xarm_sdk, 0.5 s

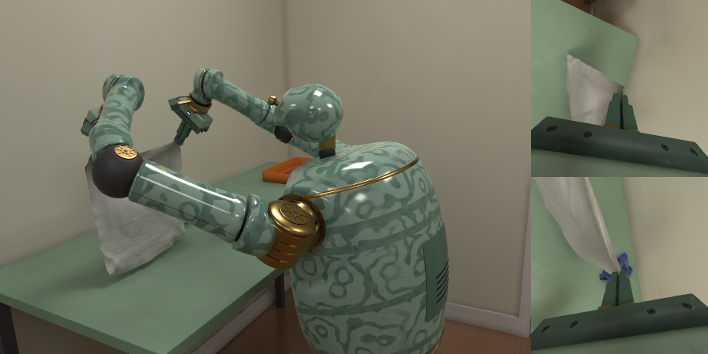R 651 -96 328, 63 -2 -78, 78 0 63, 2. L 649 212 328, 63 -1 -78, 78 1 63, 2. Base. Camera -308 953 548, 52 -82 -24, -85 -52 -5
right.set_servo_cartesian([651.2, -96.5, 328.3, 141.1, 0.9, 89.6])
right.set_gripper_position(15)
left.set_servo_cartesian([649.4, 212.4, 328.2, 141.2, 0.6, 90.0])
left.set_gripper_position(15)
base.move(0.0, 0.0, 0.0)

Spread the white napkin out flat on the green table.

right.set_servo_cartesian([712.3, -96.3, 354.6, 133.2, 1.0, 89.2])
right.set_gripper_position(5)
left.set_servo_cartesian([711.3, 212.8, 355.8, 133.2, 0.5, 90.0])
left.set_gripper_position(0)
base.move(0.0, 0.2, 0.0)
